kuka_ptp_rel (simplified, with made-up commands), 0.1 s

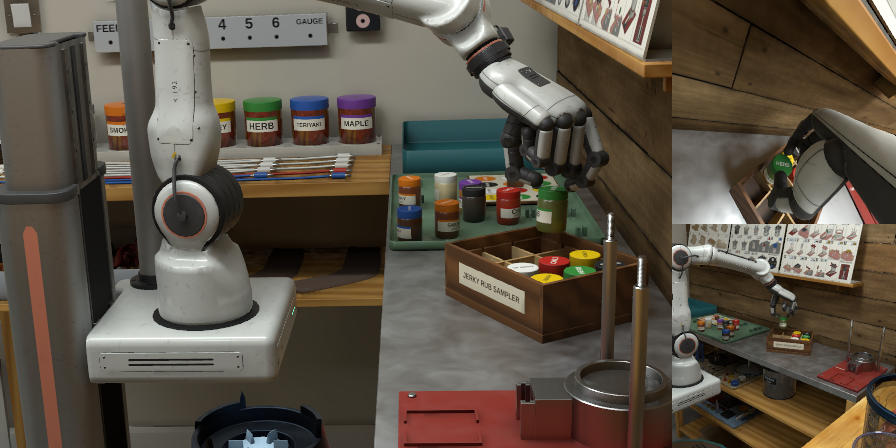R joints 10 -7 111 -32 48 23, 593 -118 144, 4 3 -100, 83 -55 2, 18, tips 24 39 155, 24 94 157, 9 63 92, -14 60 82, -31 59 75. Torso joints 368. Base. Camera 410 -1591 509, -8 96 -26, 100 7 -4

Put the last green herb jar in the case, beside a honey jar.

PTP_REL {A1 1.04, A2 0.87, A3 -0.78, A4 1.04, A5 -0.49, A6 -1.35}
GRIP(2.7)
